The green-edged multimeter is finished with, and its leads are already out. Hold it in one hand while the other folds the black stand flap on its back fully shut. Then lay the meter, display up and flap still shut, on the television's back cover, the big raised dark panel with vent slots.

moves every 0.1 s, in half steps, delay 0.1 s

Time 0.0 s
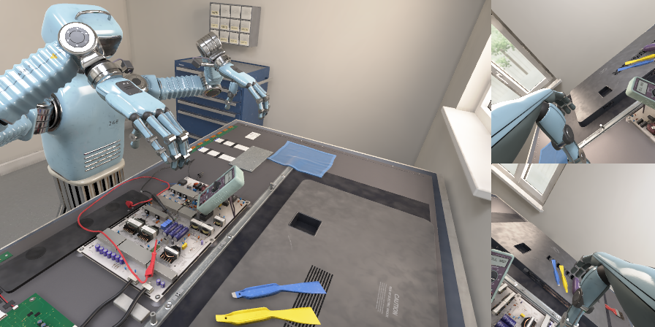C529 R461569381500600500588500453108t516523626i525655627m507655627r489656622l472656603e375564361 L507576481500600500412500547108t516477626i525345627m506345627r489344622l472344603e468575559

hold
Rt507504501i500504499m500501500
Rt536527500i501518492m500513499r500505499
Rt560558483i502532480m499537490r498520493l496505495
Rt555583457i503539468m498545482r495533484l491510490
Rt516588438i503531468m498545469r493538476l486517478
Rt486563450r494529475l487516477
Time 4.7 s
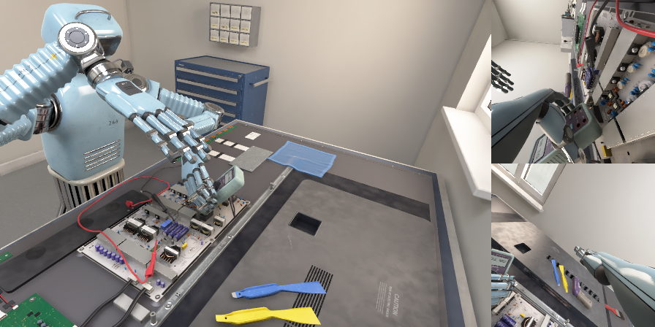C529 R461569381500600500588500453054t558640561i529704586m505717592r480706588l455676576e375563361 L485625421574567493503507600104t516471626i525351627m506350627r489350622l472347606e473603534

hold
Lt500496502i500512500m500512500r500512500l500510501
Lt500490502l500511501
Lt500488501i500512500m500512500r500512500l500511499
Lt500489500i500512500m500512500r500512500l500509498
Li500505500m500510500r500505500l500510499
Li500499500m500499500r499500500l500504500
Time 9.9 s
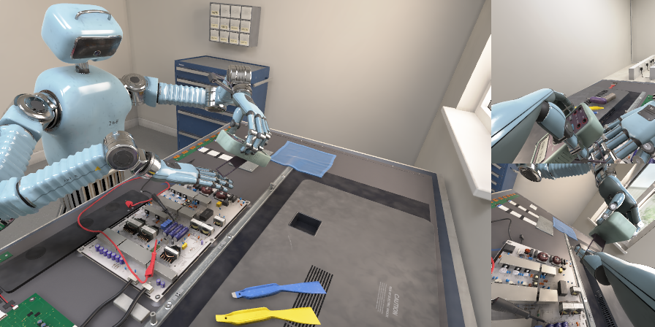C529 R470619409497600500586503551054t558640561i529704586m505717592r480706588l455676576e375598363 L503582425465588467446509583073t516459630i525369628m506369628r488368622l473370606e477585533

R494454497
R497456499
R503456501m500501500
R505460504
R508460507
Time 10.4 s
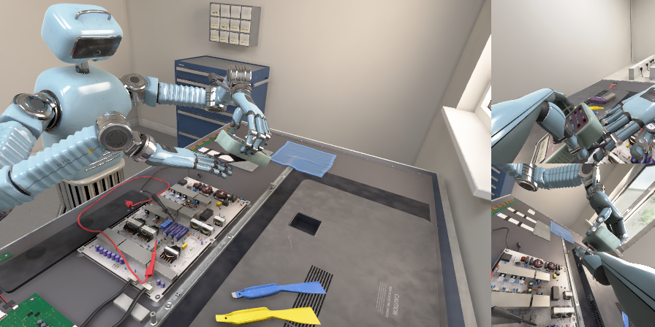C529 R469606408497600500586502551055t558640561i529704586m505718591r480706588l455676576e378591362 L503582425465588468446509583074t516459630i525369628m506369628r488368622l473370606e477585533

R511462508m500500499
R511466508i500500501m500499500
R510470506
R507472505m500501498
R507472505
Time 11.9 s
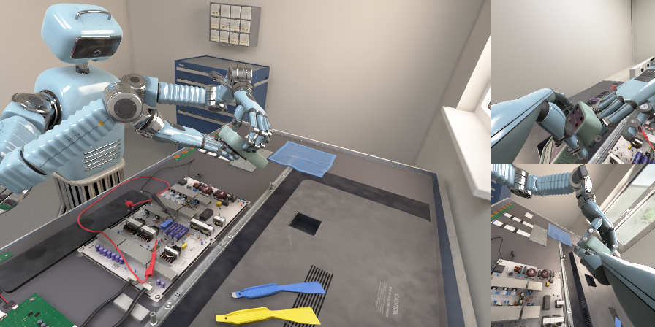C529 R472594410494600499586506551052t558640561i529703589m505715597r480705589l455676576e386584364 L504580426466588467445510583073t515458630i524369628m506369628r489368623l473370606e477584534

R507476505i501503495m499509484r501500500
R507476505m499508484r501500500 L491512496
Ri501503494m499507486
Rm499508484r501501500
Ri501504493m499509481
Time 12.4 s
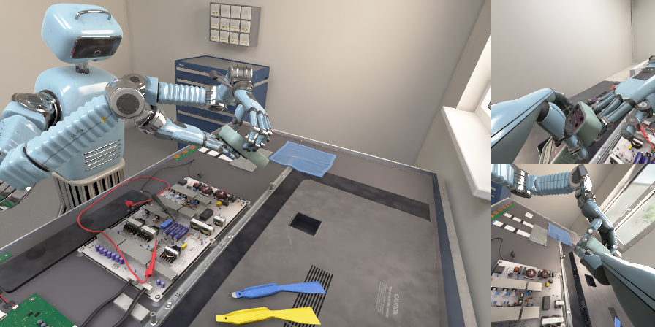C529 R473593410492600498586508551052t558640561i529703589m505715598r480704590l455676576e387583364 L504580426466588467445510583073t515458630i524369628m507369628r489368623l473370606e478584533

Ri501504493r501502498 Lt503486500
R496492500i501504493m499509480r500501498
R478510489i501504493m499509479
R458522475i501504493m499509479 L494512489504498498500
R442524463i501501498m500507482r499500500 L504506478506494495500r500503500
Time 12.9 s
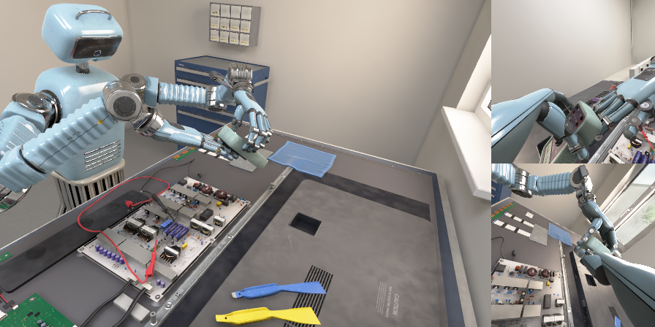C529 R470595408494600498586506551056t558640561i530707582m504719590r481706587l455676576e380586362 L503582426466588467445509583076t517461629i524368628m507368628r489368623l473370606e478584533

R434520455i500499501m500505485 L517502459510490488500
R431516450i500499503m501500500e408500483 L529504440513484482500
R432508447i499498503m501498505 L535510428516480478500
R433500445i499498504m501497506 L534516423517478476500
R436494443m500498503 L535522425518478475500
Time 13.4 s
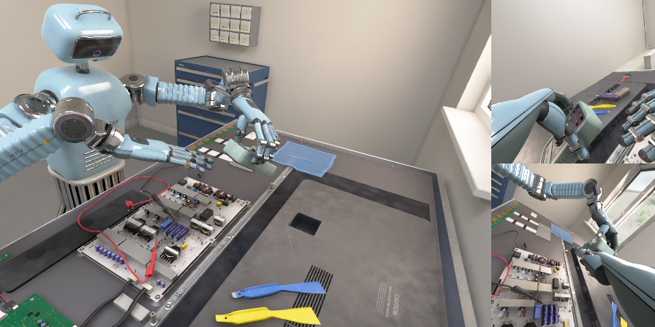C529 R454599397498600500586502551057t558640561i530706583m504722585r480706588l455676576e360587358 L509584413479594473437508578077t517461629i524368628m507368628r489368623l473370606e479580520

R439492439m500499502 L536530427518478475500
R440490437m500498504 L536540427517478473500e486486413
R444488437 L534548426516480474500t499483501m499508498
R450488438m500498503 L533556429517480476500
R460488444 L533564433517480476500
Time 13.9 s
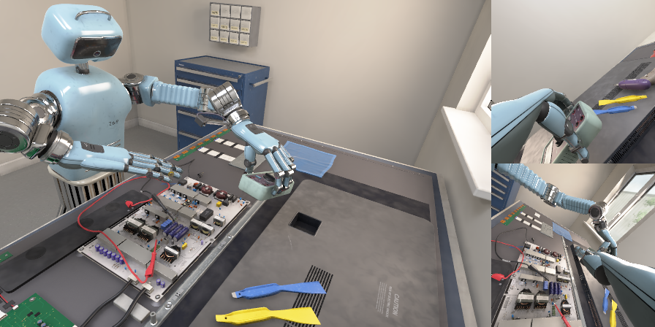C529 R438597381498600500586501551055t558640561i529705587m505719591r480706588l455676576e342584359 L520595393505599488425512566076t517461629i524368628m506368628r489368623l473370606e476576496

R470490455 L529572440515482476500
R478492466 L524580447512482480500
R487494480 L519578459510486484500
R494498492 L511566474507492487500
R497500499 L506550490504496491500
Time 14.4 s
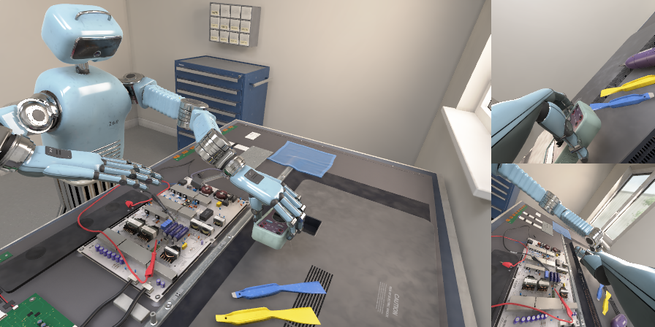C529 R430594369498600500586502551054t558640561i529705587m505718592r480706588l455676576e337583360 L528616378523597503418517555075t516459630i525368628m506368627r489369623l473370606e462581470

L504534498
L502520499
hold
hold
hold
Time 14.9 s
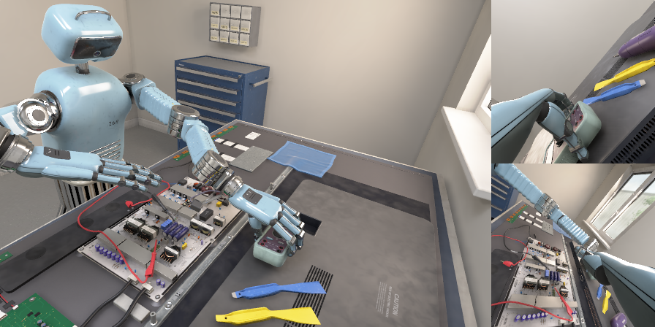C529 R430594369497600500586502551055t558640561i529705587m505718592r480706588l455676576e337583360 L530625376526596505418519554075t516459630i525368628m506368627r489369623l473370606e457585465

hold
hold
R499498503 L499498503
hold
hold
R498498501
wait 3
L500496500e493506495
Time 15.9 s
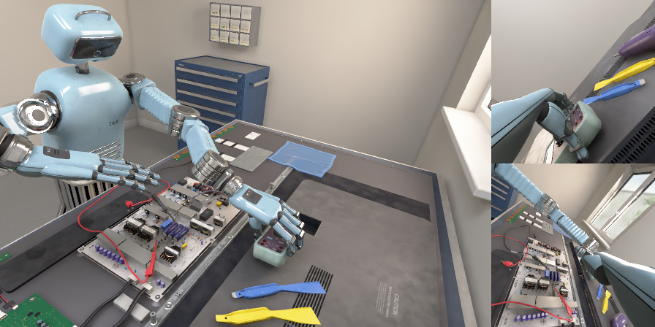C529 R430594369497600500586502551055t558640561i529705587m505718592r480706588l455676576e337583360 L530625376526596506418519554075t516459630i525368628m506368627r489369622l473370606e458585465

Le490514494
hold
Le494518497
Le491522496
L500502500504500500500
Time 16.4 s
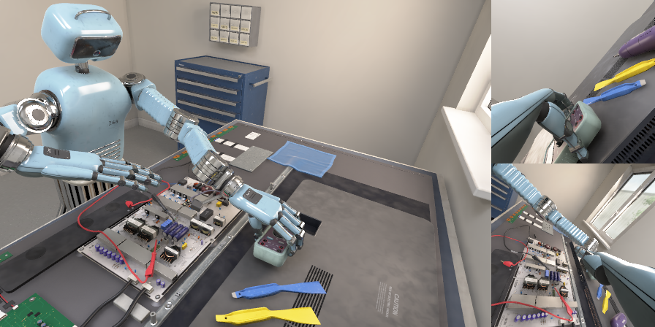C529 R430594369497600500586502551055t558640561i529705587m505718592r480706588l455676576e337583360 L530625376526596506418519554075t516459630i525368628m506368627r489369622l473370606e455589464

L500506500511502499500
L499506498514504497500
L499508498514504497500
L497508499510502497500
L498510501
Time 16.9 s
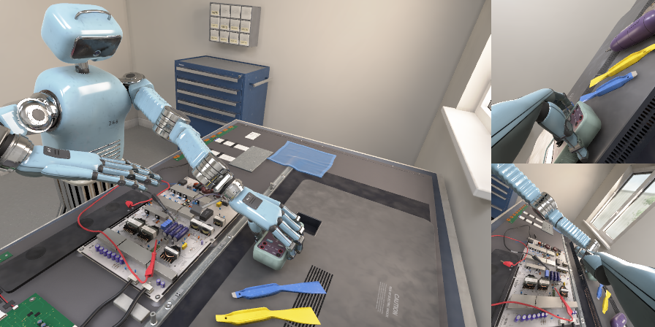C529 R430594369497600500586502551055t558640561i529705587m505718592r480706588l455676576e337583360 L530627376528595515419514557075t516459630i525368628m506368627r489369622l473370606e450585458

L499512503
L501498502
hold
hold
L498498501
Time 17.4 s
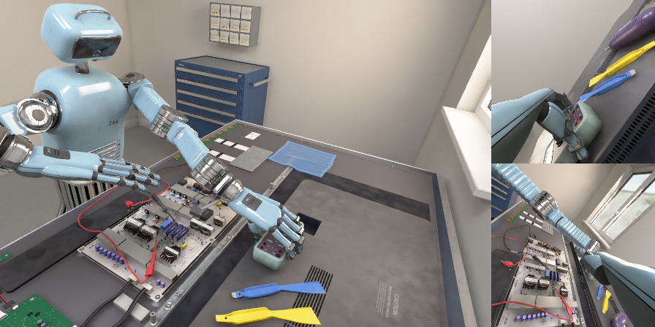C529 R430594369497600500586502551055t558640561i529705587m505718592r480706588l455676576e337583360 L530627376528595516419514557075t516459630i525368628m506368627r489369622l473370606e448584456

hold
hold
L501500502t500490501i500511500m501506500
Lt500497500i500503500m500502500r500501500
Lt500501500i500499500m500499500r500499500l500499500
L498500501t500505498i500496500m499496500r500496500l500496500
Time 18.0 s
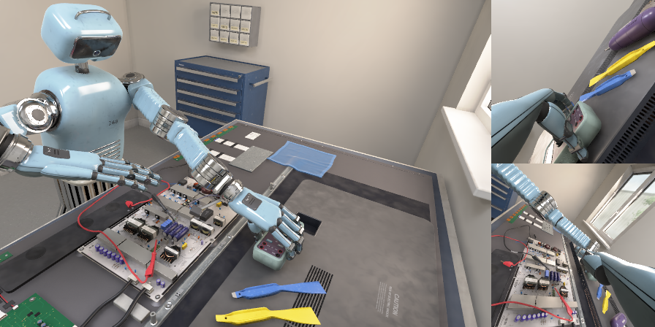C529 R430594369497600500586502551055t558640561i529705587m505718592r480706588l455676576e337583360 L530627376528595516419515557075t516458630i525368628m506367627r489369622l473370606e448584456

Lt500505498i500493500m500493500r500494500l500493500
Lt501513497i500484499m500485499r500485499l500480500
Lt501516497i500487500m501487500r500487500l500484501
Li500493500m501492500r500490500l500489499
Lt500503499l501500501
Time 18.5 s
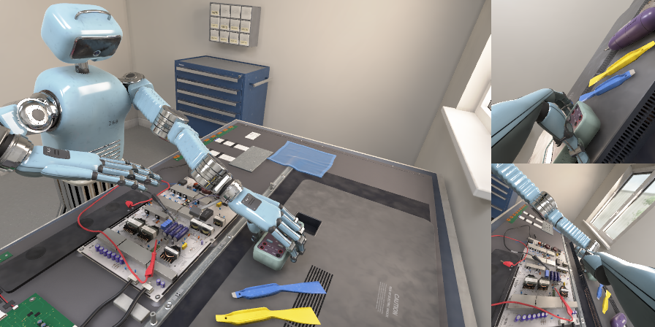C529 R430594369497600500586502551055t558640561i529705587m505718592r480706588l455676576e337583360 L530627376528595516419515557107t516475626i525351628m506352627r489353622l472350607e448584457

Lt500495501i500501500l500499499
L500494500t500494500
L499478503l500499499
L497460504t500498500
L496440509t500499500
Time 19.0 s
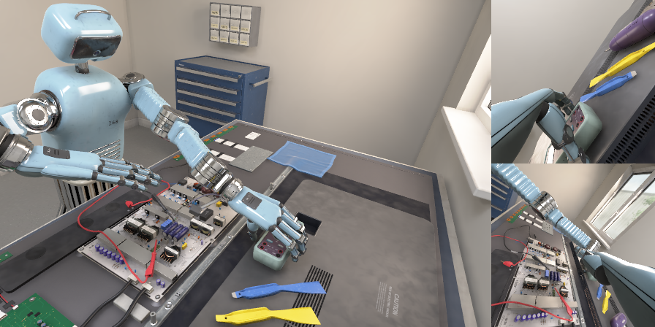C529 R430594369497600500586502551055t558640561i529705587m505718592r480706588l455676576e337583360 L530624376528595516419515557104t516472627i525352628m507351627r489351622l472349606e451584459

L489424513
L482422523
L475428534501500502500
L465440545
L459454551
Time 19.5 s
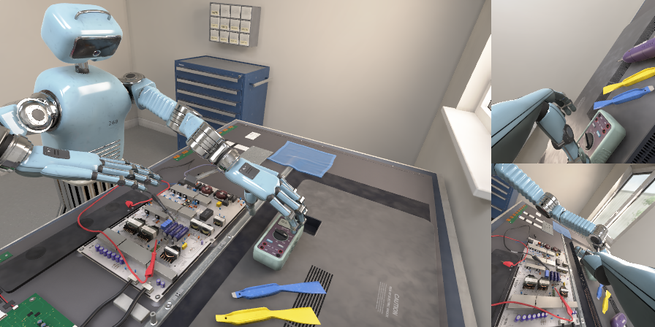C529 R430594369497600500586502551055t558640561i529705587m505718592r480706588l455676576e337583360 L525605382528595515419515557103t517471627i525352628m507351627r489351622l473348606e462585470

L463474546
L473488534
L485496519
hold
hold
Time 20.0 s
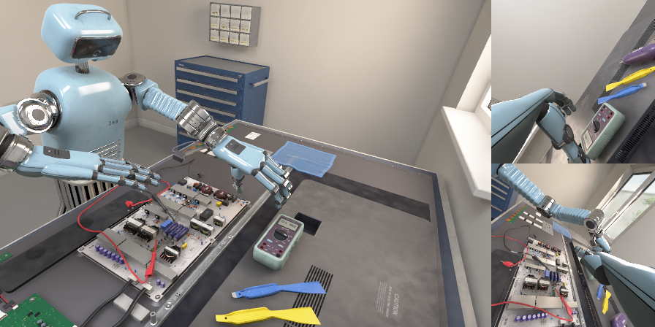C529 R430594369497600500586502551055t558640561i529705587m505718592r480706588l455676576e337583360 L518600391528595515419515557103t517471627i525352628m507351627r489351622l473348606e466588477

hold
hold
hold
hold
hold
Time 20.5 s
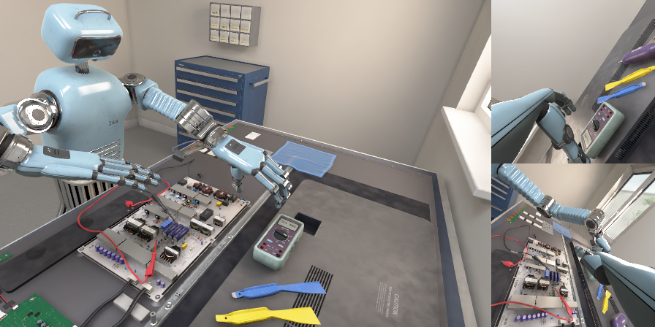C529 R430594369497600500586502551055t558640561i529705587m505718592r480706588l455676576e337583360 L518600391528595516419514557103t517471627i525352628m507351627r489351622l473348606e466588477

hold
hold
hold
hold
hold
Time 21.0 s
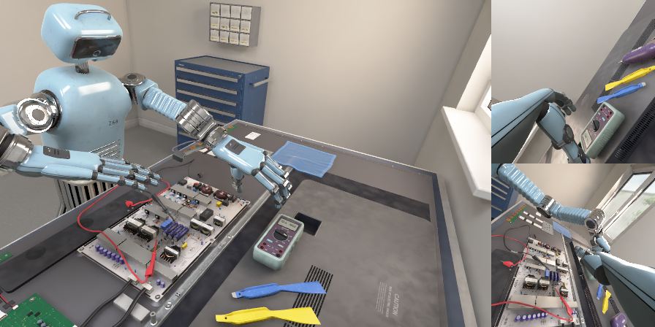C529 R430594369497600500586502551055t558640561i529705587m505718592r480706588l455676576e337583360 L518600391528595516419514557103t517471627i525352628m507351627r489351622l473348606e466588477

done
